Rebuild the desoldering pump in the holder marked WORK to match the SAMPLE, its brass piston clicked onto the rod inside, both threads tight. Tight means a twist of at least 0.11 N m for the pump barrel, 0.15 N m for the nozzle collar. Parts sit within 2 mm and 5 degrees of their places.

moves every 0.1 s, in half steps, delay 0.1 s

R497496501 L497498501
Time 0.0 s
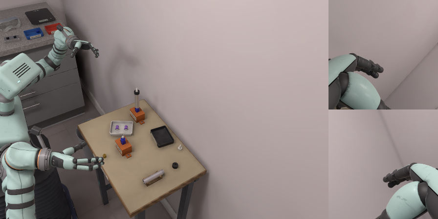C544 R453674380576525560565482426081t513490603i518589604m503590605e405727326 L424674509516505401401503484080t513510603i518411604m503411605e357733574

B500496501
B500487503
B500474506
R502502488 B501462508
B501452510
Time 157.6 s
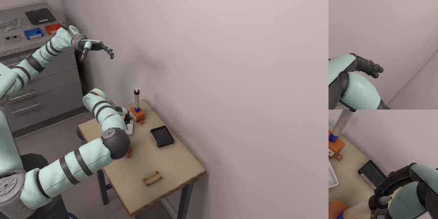C544 R465726458500600500590500543019t508524604i520555604m506557605e471664379 L447646465525504403403503475080t513510603i518411604m503411605e362696519

Rt510521493i498491498
R499496497500508500500t511520493m499488495
R499496497500520500500t511519494i498492498m500489496
R499496497500528500500t511517495
R499496497500530500500i499493498m499490496
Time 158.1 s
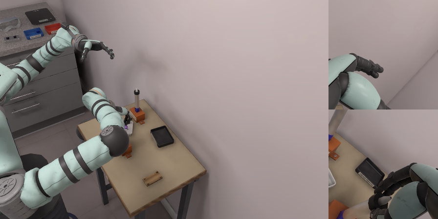C544 R465725458500600500594500534020t508524604i520555605m506557605e470663381 L448646465525504403403503475080t513510603i518411604m503411605e362696519

R499496497500524500500t511516495
R499496497500512500500i499495498
Rt506517494i499494498
Rt506520493i498493497m499488495
Rt506522492i498492497m499487495
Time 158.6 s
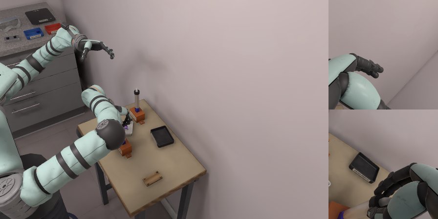C544 R465725458500600500598500521020t513523604i520554605m505557605e467660385 L448646465525504403403503475080t513510603i518411604m503411605e362696519

R498496495500508500500t506524491i498491497m499486494
R498496495500520500500t506525490
R500496496501528498500i499490497m500485494
R499496497501530498500t500520492m500484494
R498496495500524500500t495510496m500489496
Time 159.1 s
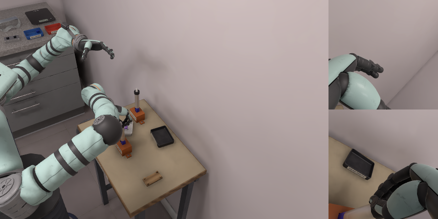C544 R466726458500600500600500503000t521540599i519548603m505552604e463658389 L448647466525504403403503475080t513510603i518411604m503411605e362696519

Rt494502500i500497500m500492498
Rt494499501i500499500m500494498
Rt493496503i500500501m500495499
R494496494t493494503i500501501m500496499
R493496496t493493503i501502500m500498499
R493498501t493486504i501506501m500503500
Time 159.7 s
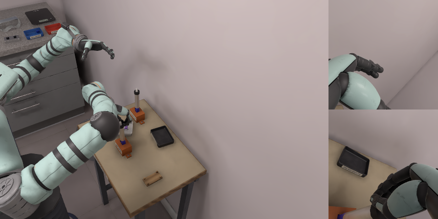C544 R466725458500600500600500498000t520539601i519550605m506552605e462657390 L448647465525504403403503475080t513510603i518411604m503411605e362696519

R495498502t493479504i501511501m500509500
Rt494477504i500511501m500510500
Rt493476503
R497498496500500500500t495486500
R500498496t498496500
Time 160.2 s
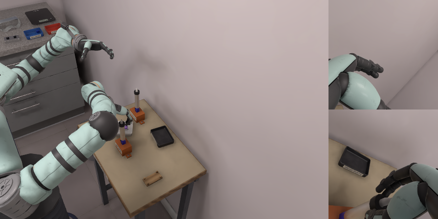C544 R465725459500600500600500498033t513516604i520562605m506562605e461658391 L447646465525504403403503475080t513510603i518411604m503411605e362696519

R501498494t500501500
R499496493
R499496493
hold
R498498495
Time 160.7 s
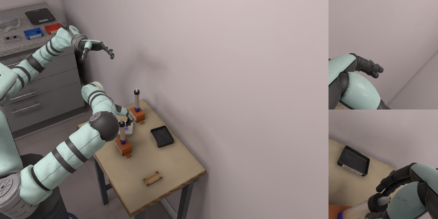C544 R465725458500600500600500498034t512515604i520562605m506562605e462657390 L448646465525504403403503475080t513510603i518411604m503411605e362696519

hold
hold
R499496497500494500500t500502500i500499500m500499500
R499496497500482500500t501505500i500497500m500498500
R499498497500448500500t500502500i500499500m500499500
R500498496500414500500e564556430
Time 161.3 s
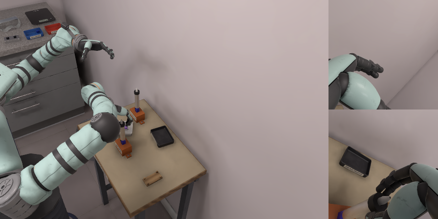C544 R465725458500600500600500505032t512517604i520561605m506562605e463658389 L447646465525504403403503475080t513510603i518411604m503411605e362696519

R501498494501398503500t500499500
R501498494502402501500
R500498496503440499500
hold
R497496501500496500500
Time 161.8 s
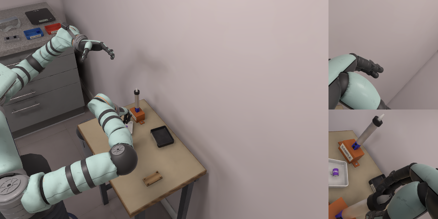C544 R466725457501600500568500573031t513518604i520561606m506561605e476672371 L448646465525505403403503475080t513510603i518411604m503411605e362695519

hold
hold
R500498496502502501500t500503500i500497500m500498500
Rt500505500i500494500m500496500
R499496497500504500500m500496500
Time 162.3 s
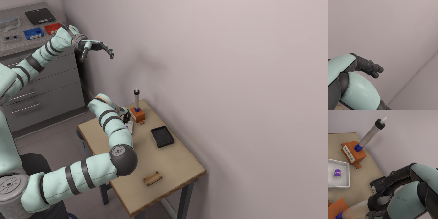C544 R465725458500600500567500574030t513518604i520560606m506561605e477672370 L447646465525504403403503475080t513510603i518411604m503411605e362695519

R498496499500506500500t500504500i500495500m500496500
R498496499500508500500t501500500i500499500
R499496497500510500500t501510498i500494499m499496499
R499498497500520500500t502520494i499490497m499493497
R497498496500530500500t503527489i498486495m499489495
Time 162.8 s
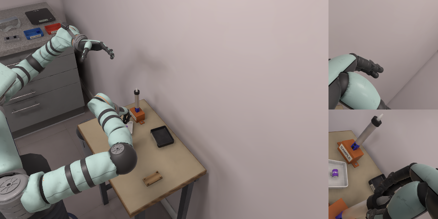C544 R466725458500600500572500570023t513521605i520556606m506557605e476671372 L448646465525504403403503475080t513510603i518411604m503411605e362695519

R497496496500532500500t503525490
R498496499500532500500t504525490i498486495m500488495
R498496499501534498500t506524491
R499496497501532498500m500488496
R499496497500518500500t509522492i497489496m499489496
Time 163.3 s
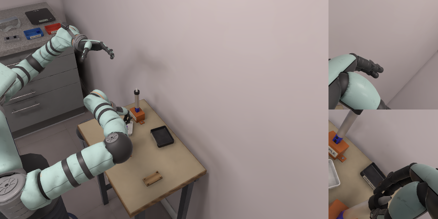C544 R465726458500600500590500543018t508524604i521553605m506556605e471665380 L448646465525504403403503475080t513510603i518411604m503411605e362695519

Rt510520494i497491497m499491497
R500496496t511517495i497492498m499492497
Rt511516496i498493498
Rt511514496
Rt511514497i498493498m499493498
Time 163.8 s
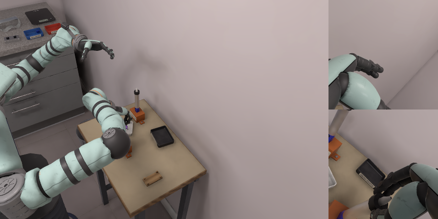C544 R465725458500600500592500539019t508523604i521554605m506557605e471665380 L448646465525504403403503475080t513510603i518411604m503411605e362695519

R499496497500506500500t511513497
R499496497500516500500t511515496
R499496497500520500500
R499496497500520500500t504514496m500492497
R500496496500516500500t499509497i499497499
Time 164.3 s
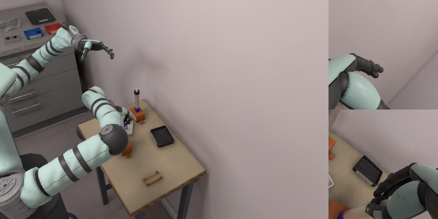C544 R465725458500600500596500526015t518526604i520551605m505557605e468663383 L447646465525504403403503475080t513510603i518411604m503411605e362695519

R498496495500508500500t498510497i499496499m500491497
R498496495t496506498i500498499m500493497
Rt496507498m500492497
Rt495508497
Rt498504499i500499500m500496499
R499496497t501500500i500500501m499500500
Rt500499500i500501500m500501500
R499498497t500499500i500502500m500502500
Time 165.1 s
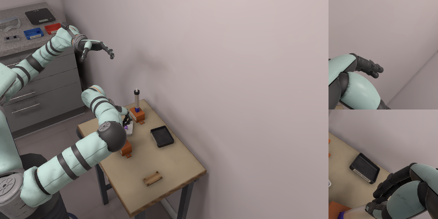C544 R465725458500600500597500523015t519526604i520550604m505557605e468662384 L447646465525504403403503475080t513510603i518411604m503411605e362695519

R499498497t499498500i500503500m500502500
R500496496t499498500i500504500m500503500
Rt497491500i500510500m500506500
R498496495t494489501i500510501m500504500
Rt493490500
Rt496496500
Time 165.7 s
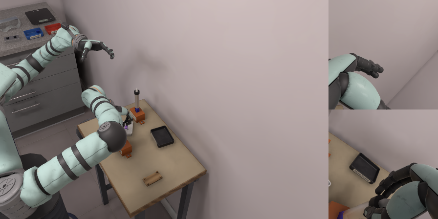C544 R465725458500600500597500523029t517519604i520559605m505562605e468662384 L448646465525504403403503475080t513510603i518411604m503411605e362695519

Rt499500500i500502500
R499486497
R499466497
R505452487504500497500
R516448468508500493500
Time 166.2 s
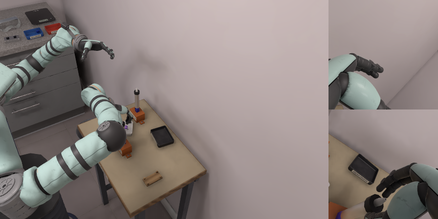C544 R465722458500600500597500523035t513515604i520563605m505563605e467660383 L448647465525504403403503475080t513510603i518411604m503411605e362695519

R529454448514500487500
R539472430520500481500
R543486423522500480500
R541490427520502484500
R534492439517502486500
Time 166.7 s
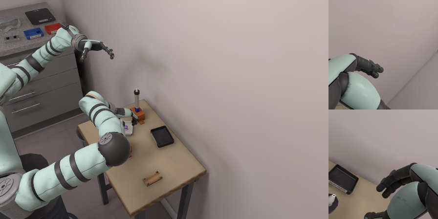C544 R474713444513598515596483522035t513515604i520563605m505563605e473655364 L448646465525504403403503475080t513510603i518411604m503411605e362695519

R525494455514500487500
R515494469508500490500
hold
R499498497
hold
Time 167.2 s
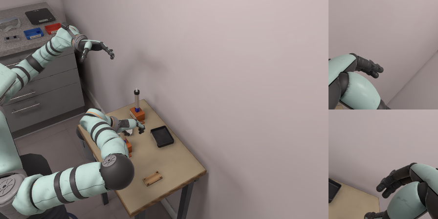C544 R481711433523594526594472519035t513515604i520563605m505563605e476656351 L448646465525504403403503475080t513510603i518411604m503411605e362696519

hold
hold
hold
hold
hold
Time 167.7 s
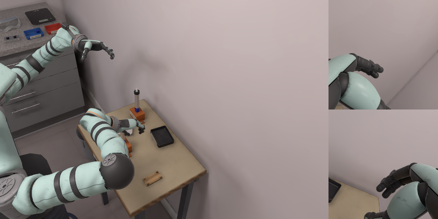C544 R481712433523594525594472519035t513515604i520563605m505563605e476656351 L448646465525504403403503475080t513510603i518411604m503411605e362695519

hold
hold
hold
hold
hold
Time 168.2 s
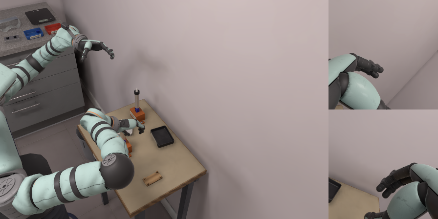C544 R481712433523594525594472519035t513515604i520563605m505563605e476656351 L448646465525504403403503475080t513510603i518411604m503411605e362695519

done
